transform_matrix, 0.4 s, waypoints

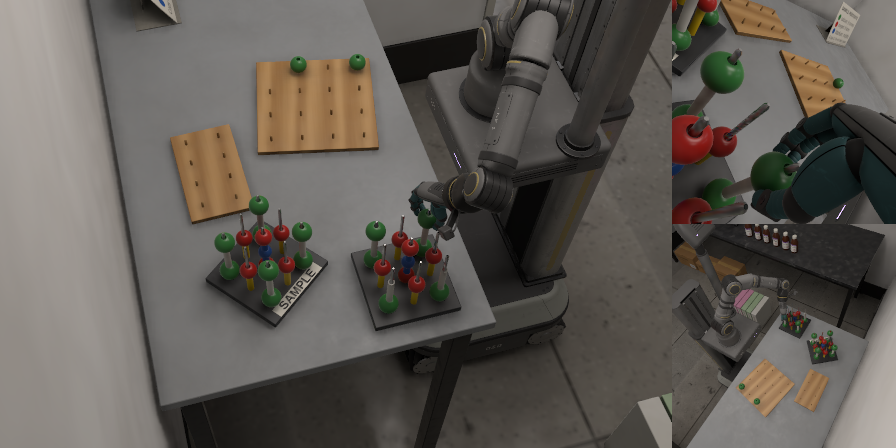R 309 286 140, -1 2 -100, 42 -91 -2, 32, tips 13 17 104, 18 62 105, 4 62 105. Base. Camera 718 1083 1484, -15 -52 -84, -96 27 1
matrix: 0.909 0.416 -0.009 0.309 0.416 -0.909 0.018 0.286 0.000 -0.020 -1.000 0.140; gripper: 0.032; thumb: 0.013 0.017 0.104; index: 0.018 0.062 0.105; middle: 0.004 0.062 0.105
base: 0.000 0.000 0.000

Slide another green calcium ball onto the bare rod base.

matrix: 0.940 0.340 -0.006 0.309 0.340 -0.940 0.018 0.263 0.000 -0.019 -1.000 0.185; gripper: 0.038; thumb: 0.012 0.014 0.105; index: 0.018 0.066 0.105; middle: 0.003 0.066 0.105
